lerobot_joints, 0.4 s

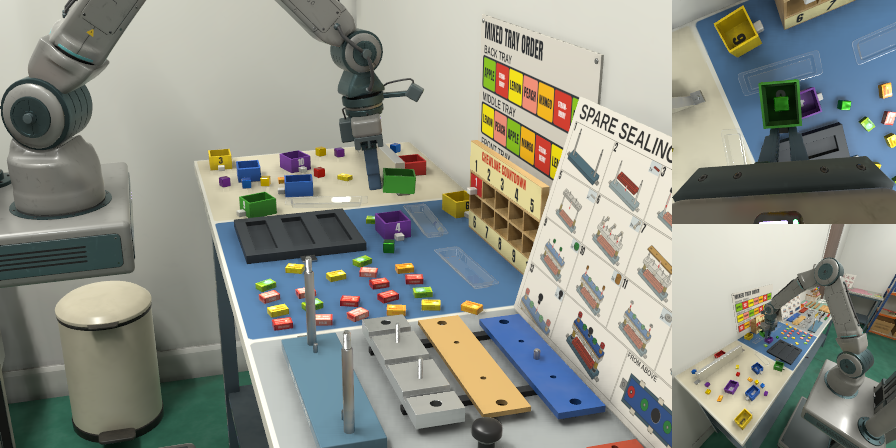R joints 22 34 19 105 -18 37 21, 582 -72 83, 12 -3 -99, -24 -97 0, 13. Torso joints 505. Base. Camera 205 -1472 558, 20 91 -36, 97 -22 -3
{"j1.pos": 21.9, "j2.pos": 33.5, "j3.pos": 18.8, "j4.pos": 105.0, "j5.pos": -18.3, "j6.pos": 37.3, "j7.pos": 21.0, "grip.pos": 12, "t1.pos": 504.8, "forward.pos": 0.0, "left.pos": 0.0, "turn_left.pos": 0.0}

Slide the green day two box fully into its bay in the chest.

{"j1.pos": 29.5, "j2.pos": 37.6, "j3.pos": 21.7, "j4.pos": 97.7, "j5.pos": -18.6, "j6.pos": 41.1, "j7.pos": 6.6, "grip.pos": 6, "t1.pos": 504.8, "forward.pos": 0.0, "left.pos": 0.0, "turn_left.pos": 0.0}
